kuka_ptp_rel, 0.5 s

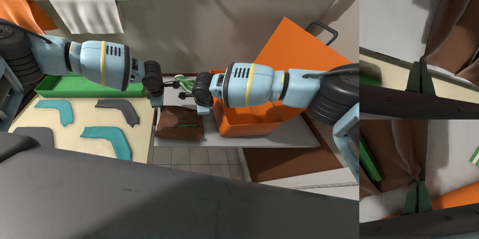R joints 116 11 -111 85 77 -71 -21, 548 -38 824, 22 -9 -97, 96 18 20, 2. L joints 125 30 -120 98 82 -62 -9, 545 167 842, 19 3 -98, -97 -17 -19, 2. Torso joints 414. Base. Head 9 57. Camera 179 11 1307, 53 9 -84, 16 -99 0

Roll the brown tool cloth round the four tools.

R: PTP_REL {A1 -2.15, A2 -3.43, A3 0.12, A4 -10.70, A5 5.54, A6 -0.10, A7 -8.79}
R: GRIP(0.1)
L: PTP_REL {A1 -5.13, A2 -3.76, A3 1.90, A4 -14.82, A5 9.90, A6 -0.75, A7 -13.85}
L: GRIP(0.0)
